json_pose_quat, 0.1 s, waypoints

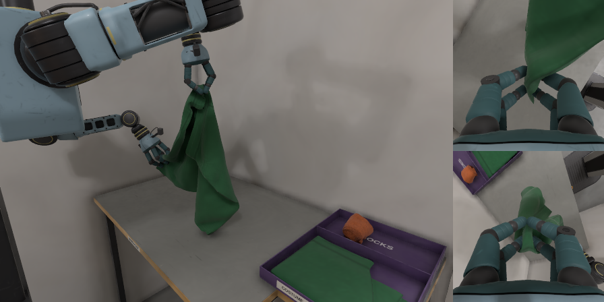R 472 -85 536, 14 -8 -99, -84 52 -16, 0, tips 19 -10 128, 19 5 128, -19 8 129, -19 -10 130. L 464 172 241, 37 -42 -83, -86 -49 -14, 0, tips 19 10 129, 19 -6 128, -19 -8 129, -19 8 128. Base. Camera -54 -747 574, 66 70 -27, 72 -69 -3
{"right": {"position": [0.472, -0.085, 0.536], "rotation": [0.042, -0.484, 0.872, -0.067], "gripper": 0.000, "thumb": [0.019, -0.010, 0.128], "index": [0.019, 0.005, 0.128], "middle": [-0.019, 0.008, 0.129], "ring": [-0.019, -0.010, 0.130]}, "left": {"position": [0.464, 0.172, 0.241], "rotation": [0.087, 0.815, -0.499, 0.281], "gripper": 0.000, "thumb": [0.019, 0.010, 0.129], "index": [0.019, -0.006, 0.128], "middle": [-0.019, -0.008, 0.129], "ring": [-0.019, 0.008, 0.128]}, "base": [0.000, 0.000, 0.000]}

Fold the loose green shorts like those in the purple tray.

{"right": {"position": [0.495, -0.089, 0.537], "rotation": [0.054, -0.517, 0.850, -0.085], "thumb": [0.018, 0.003, 0.122], "index": [0.019, -0.013, 0.117], "middle": [-0.019, -0.015, 0.116], "ring": [-0.019, 0.014, 0.116]}, "left": {"position": [0.491, 0.200, 0.274], "rotation": [0.041, 0.804, -0.546, 0.233], "thumb": [0.018, -0.002, 0.124], "index": [0.019, 0.011, 0.119], "middle": [-0.019, 0.012, 0.118], "ring": [-0.019, -0.011, 0.118]}, "base": [0.001, 0.000, 0.000]}
